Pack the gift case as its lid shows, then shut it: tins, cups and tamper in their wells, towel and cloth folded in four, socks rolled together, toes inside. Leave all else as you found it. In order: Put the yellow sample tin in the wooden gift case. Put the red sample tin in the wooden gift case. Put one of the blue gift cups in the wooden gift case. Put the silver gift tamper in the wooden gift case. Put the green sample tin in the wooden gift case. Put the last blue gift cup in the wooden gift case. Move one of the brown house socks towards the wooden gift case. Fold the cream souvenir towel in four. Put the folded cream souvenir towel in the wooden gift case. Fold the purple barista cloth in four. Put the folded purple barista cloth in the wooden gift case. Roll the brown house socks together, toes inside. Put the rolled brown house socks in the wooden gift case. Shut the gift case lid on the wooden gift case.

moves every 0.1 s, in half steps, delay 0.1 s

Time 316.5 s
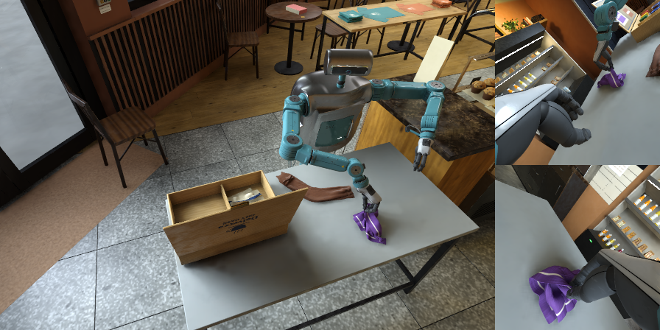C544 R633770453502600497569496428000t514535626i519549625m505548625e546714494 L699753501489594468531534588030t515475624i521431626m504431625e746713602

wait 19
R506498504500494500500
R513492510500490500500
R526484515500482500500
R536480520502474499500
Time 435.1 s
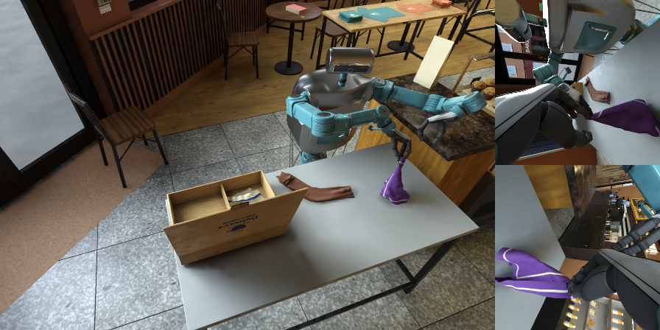C544 R671732494499571429600501500000t514540625i521547625m505548625e579691504 L698713503472578445592505460038t515479624i521427625m504427625e737715573

R496474495524494501500 L527508539513468499500
R496474495523494499500t503522491 L526508537514468498500
R496474495523494499500e487494499 L523512534513470501500
R498478494524494501500 L515520531512470504500
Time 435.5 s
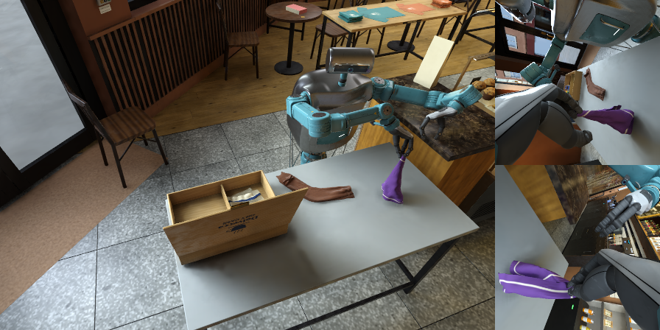C544 R670726494503584446600500505000t514540625i521547625m505548625e575691503 L705715513487585448599507487038t515479624i521427625m504427625e743716585

R500482494522496502500 L507528527509468507500
R500486494520498502500 L502534525508466510500e517508567
R500488496520498502500 L497538523506466510500e514506570
R500488496520496501500 L494538522506468510500e510504565
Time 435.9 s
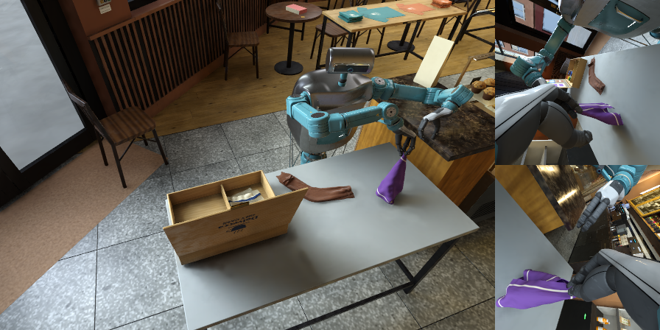C544 R670723493503591458600500508000t514540625i521547625m505548625e574690503 L707721518494587452599512509038t515479624i521427625m504427625e747718598

R500488496518496501500 L494538522506468510500
R502488495519498503500 L494538522506468510500
R502488495519498503500 L496540521506468510500
R502488495520496502500 L496540521506466510500
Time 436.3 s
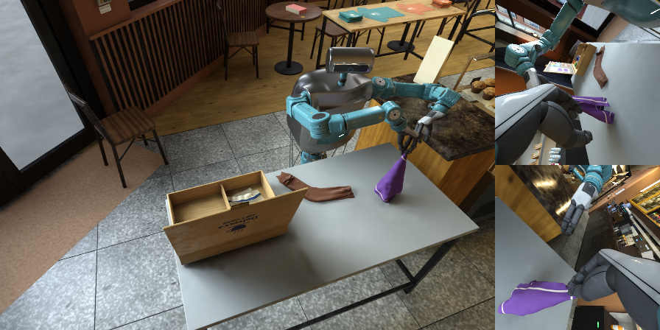C544 R670720492502596474599500511000t514540625i521547625m505548625e576692503 L706730523499590456591519537038t515479624i521427625m504427625e749718611

R500488494520496502500 L494538522506466510500
R500488496519496503500 L494538522506468510500
R500490496519498503500 L496538521506468510500
R502490495518498501500 L496536521506468510500
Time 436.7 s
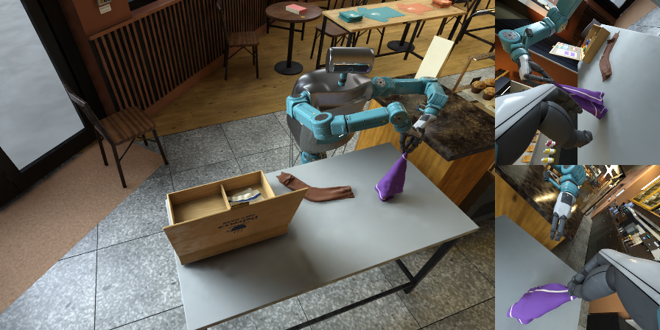C544 R670717492501599488599501514000t514540625i521547624m505548625e579693503 L705739528503592460578523559038t515479624i521427625m504427625e749716623

R502490495516498502500 L495532519504472509500
R500492496513498501500 L497524514503480507500
R500496500509498501500 L497516510502486504500
R500498500
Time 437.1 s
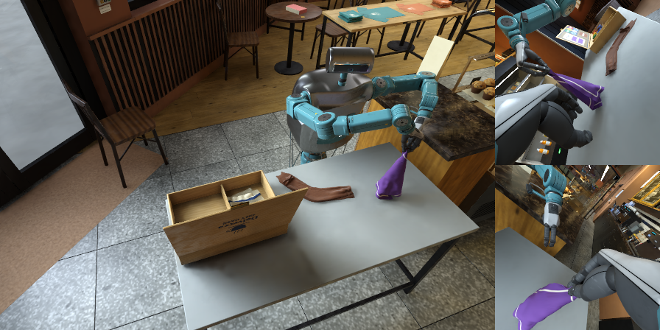C544 R670716491500600500599500515000t514540625i521547624m505548625e583693504 L704745532505593464564525573038t515479624i521427625m504427625e747713631

hold
hold
hold
hold
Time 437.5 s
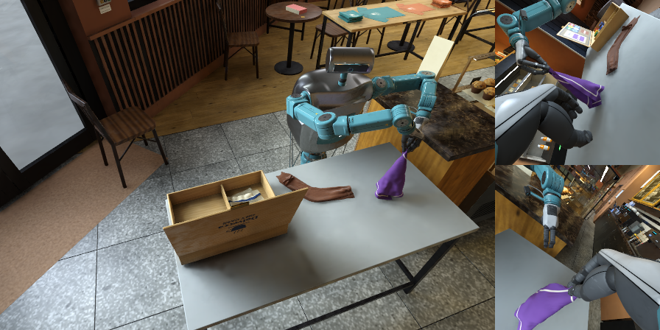C544 R670716492500600500599500515000t514540625i521547624m505548625e584694504 L704745532505593464562525574038t515479624i521427625m504427625e747713631

hold
hold
hold
hold
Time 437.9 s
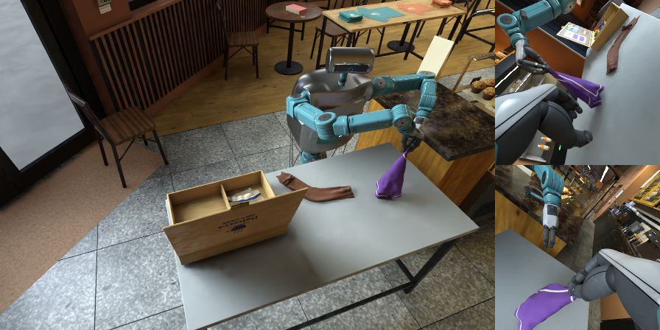C544 R670716492500600500599500515000t514540625i521547624m505548625e584693504 L704745532505593464563525574038t515479624i521427625m504427625e747713631

hold
hold
hold
hold
R498498501 L500500494503500503500
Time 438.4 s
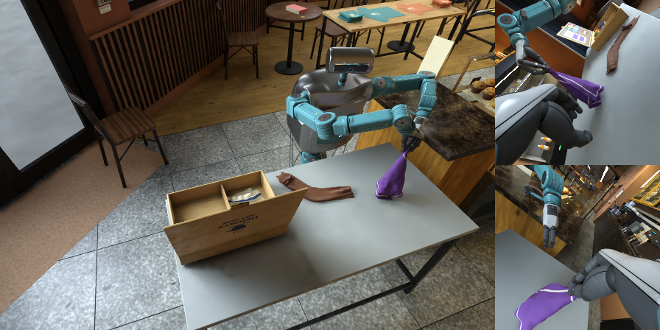C544 R670716492500600500599500515000t514540625i521547624m505548625e584693504 L704745532505593464563525574038t515479624i521427625m504427625e747713631

R498494501 L498498486508500508500
R496488500 L499496470513498512500
R493482503 L497496460519496516500
R491480504 L495494452522496521500
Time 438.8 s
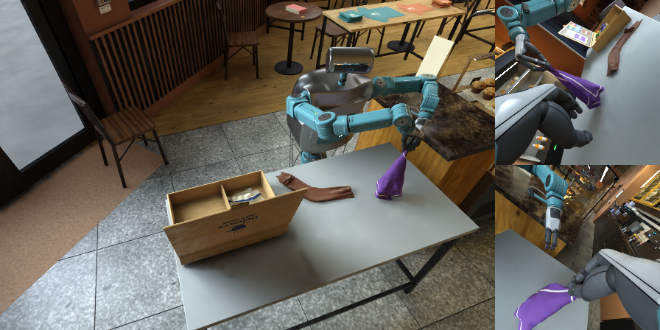C544 R670714492500600500599500515000t514540625i521547624m505548625e583693504 L704745529501595469561524576038t515479624i521427625m504427625e748716626

R491478504 L495494450523498523500
R491478504 L495494450522498521500
R491478504 L494494448524498521500
R492478506 L494496448524498521500e488510425
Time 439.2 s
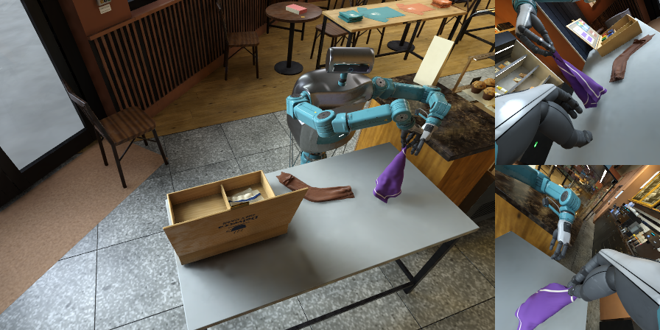C544 R668710493500600500599500515000t514540625i521547624m505548625e582691505 L702744519485598486556520580038t515479624i521427625m504427625e748723608

R492478506 L495496450522496521500
R492478506 L495496450522496521500
R491478504 L495496450524496521500
R491480504 L495496450522498521500
